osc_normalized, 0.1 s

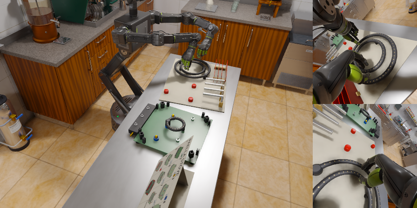R 558 -55 988, 0 0 -100, 0 -100 0, 23, tips 15 28 125, 24 66 126, 7 66 126, -10 40 66, -21 39 60. L 578 134 1002, 0 0 -100, 12 99 0, 23, tips 15 -28 124, 24 -66 126, 6 -66 125, -10 -40 66, -22 -39 60. Base. Camera 1124 -1514 1948, -37 66 -65, 86 52 3

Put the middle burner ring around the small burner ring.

[0.000, 0.000, 0.000, 0.000, 0.000, 0.000, 0.52, 0.000, 0.000, 0.000, 0.000, 0.000, 0.000, 0.000, 0.000, 0.000, 0.000, 0.000, 0.000, 0.000, 0.000, 0.000, -0.002, -0.014, -0.036, 0.004, 0.004, -0.039, 0.52, 0.000, 0.000, 0.000, 0.000, 0.000, 0.000, 0.000, 0.000, 0.000, 0.000, 0.000, 0.000, 0.000, 0.000, 0.000, 0.000, 0.000, 0.000]
